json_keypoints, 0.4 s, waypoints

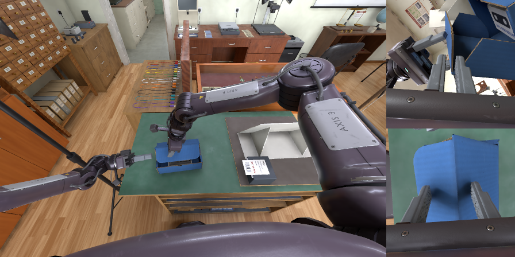R 478 57 177, 7 31 -95, 100 1 8, 54. L 455 151 168, 10 -99 -5, 62 10 -78, 12. Base. Camera 131 -7 740, 63 -8 -78, -12 -99 0
{"right": {"points": [469.5, 19.6, 291.1, 441.1, 56.2, 174.4, 514.5, 57.2, 180.1]}, "left": {"points": [443.9, 270.2, 173.8, 465.4, 152.5, 155.5, 445.5, 149.4, 180.7]}, "base": [0.0, 0.0, 0.000]}

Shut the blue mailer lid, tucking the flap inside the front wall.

{"right": {"points": [470.7, 18.9, 288.4, 440.3, 55.6, 172.3, 513.7, 56.6, 176.6]}, "left": {"points": [507.9, 285.4, 200.3, 525.1, 179.4, 145.9, 520.6, 171.3, 164.0]}, "base": [0.0, -0.1, 0.000]}
